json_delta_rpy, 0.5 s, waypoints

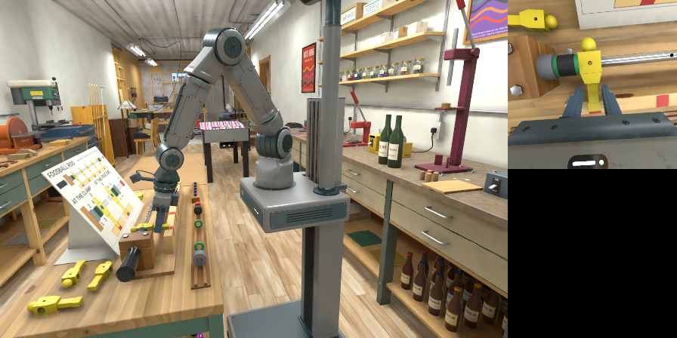R 483 122 74, 23 -7 -97, -8 -100 5, 30. Base. Camera 409 988 457, -25 -93 -25, -96 27 -3

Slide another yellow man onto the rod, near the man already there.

{"arm": {"position": {"x": 3.0, "y": 1.4, "z": 25.0}, "rotation": {"roll": 0.5, "pitch": 0.0, "yaw": 0.0}, "grip": 0.35}}
